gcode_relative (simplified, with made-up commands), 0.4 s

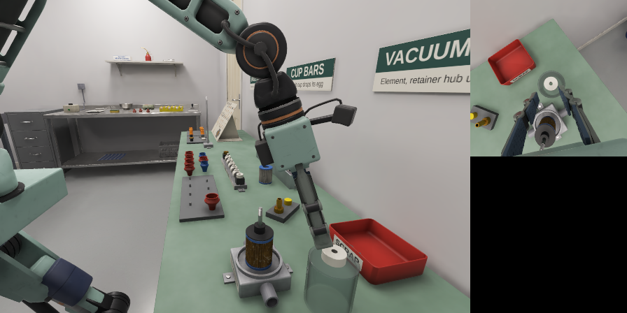R 664 -153 151, 35 -9 -93, -24 -97 0, 50. Camera 490 -461 366, 12 95 -29, 99 -12 0

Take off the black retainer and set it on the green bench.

G91 G1 X-67.7 Y47.0 Z3.6 A0.0 B0.1 C3.2 S50.1
